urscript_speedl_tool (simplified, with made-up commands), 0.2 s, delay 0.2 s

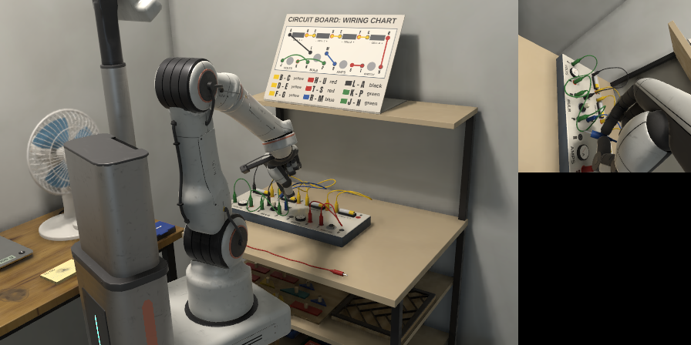R 54 634 1570, 30 93 20, -25 -13 96, 0, tips 24 52 155, 26 77 157, 9 64 89, -14 61 80, -31 59 72. Camera 1519, -2 34 94, 100 5 0

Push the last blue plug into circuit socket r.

speedl(in_tool([-0.007, 0.011, 0.013, 0.08, -0.08, 0.13]), a=5)
rq_move(255)
set_thumb([0.000, 0.000, 0.000])
set_index([0.000, 0.000, 0.000])
set_middle([0.000, 0.000, 0.000])
set_ring([0.000, 0.000, 0.000])
set_little([0.000, 0.000, 0.000])
